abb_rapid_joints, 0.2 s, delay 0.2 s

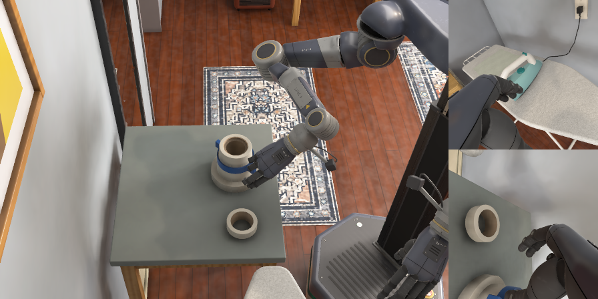R joints 44 67 -97 117 16 -97 42, 476 -194 138, 17 -54 -82, 97 26 3, 60, tips 15 10 125, 24 85 126, 6 85 126, -10 40 66, -21 39 60. L joints 63 73 -54 116 52 -96 66, 496 278 313, 25 -23 -94, -87 -47 -11, 96, tips 15 12 123, 21 -106 124, 4 -106 125, -13 -107 122, -28 -104 102. Torso joints 618. Base. Camera 1091 533 1358, -37 -53 -76, -82 57 0
T_ROB_R: MoveAbsJ [43.8,67.1,-97.2,117.2,15.9,-96.6,42.5], vmax, fine, tool0;
T_ROB_R: g_MoveTo 60.1;
T_ROB_R: Set_thumb [15.1,9.7,125.2];
T_ROB_R: Set_index [24.0,85.0,126.3];
T_ROB_R: Set_middle [6.2,84.6,125.9];
T_ROB_R: Set_ring [-10.2,40.4,66.2];
T_ROB_R: Set_little [-21.1,39.4,59.6];
T_ROB_L: MoveAbsJ [63.1,73.4,-54.2,116.3,52.2,-95.9,66.1], vmax, fine, tool0;
T_ROB_L: g_MoveTo 96.0;
T_ROB_L: Set_thumb [15.0,12.0,123.1];
T_ROB_L: Set_index [21.1,-105.6,124.2];
T_ROB_L: Set_middle [4.0,-106.2,125.3];
T_ROB_L: Set_ring [-12.6,-106.9,121.5];
T_ROB_L: Set_little [-28.2,-104.4,102.2];
Set_torso [617.7];
Set_base [0.0,0.0,0.0];

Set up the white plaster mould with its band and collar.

T_ROB_R: MoveAbsJ [41.2,67.0,-95.8,105.5,22.5,-75.4,31.5], vmax, fine, tool0;
T_ROB_R: g_MoveTo 96.0;
T_ROB_R: Set_thumb [15.1,-10.9,123.8];
T_ROB_R: Set_index [23.9,104.9,124.2];
T_ROB_R: Set_middle [6.1,105.5,124.9];
T_ROB_R: Set_ring [-10.2,40.4,66.3];
T_ROB_R: Set_little [-21.5,39.4,58.9];
T_ROB_L: MoveAbsJ [63.1,73.6,-54.0,116.3,52.4,-96.0,66.1], vmax, fine, tool0;
Set_torso [616.6];
